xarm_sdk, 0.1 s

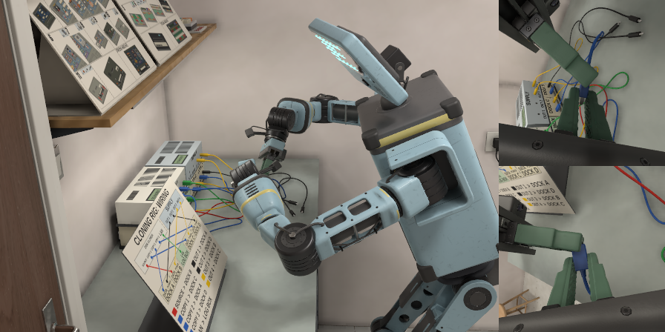R 470 -93 184, 28 60 -75, 36 -79 -50, 16. L 495 -74 182, 2 -88 -47, -21 45 -87, 9. Base. Camera 290 1566 900, 12 -92 -37, -99 -11 -5
right.set_servo_cartesian([469.8, -93.3, 183.5, -146.1, -25.7, 8.3])
right.set_gripper_position(123)
left.set_servo_cartesian([494.7, -73.7, 182.5, -118.4, -10.2, -173.4])
left.set_gripper_position(71)
base.move(0.0, 0.0, 0.0)

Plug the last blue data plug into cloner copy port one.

right.set_servo_cartesian([469.8, -93.2, 184.5, -146.1, -25.8, 8.2])
right.set_gripper_position(92)
left.set_servo_cartesian([494.7, -73.6, 182.5, -118.4, -10.2, -173.4])
left.set_gripper_position(203)
base.move(0.0, -0.2, 0.0)
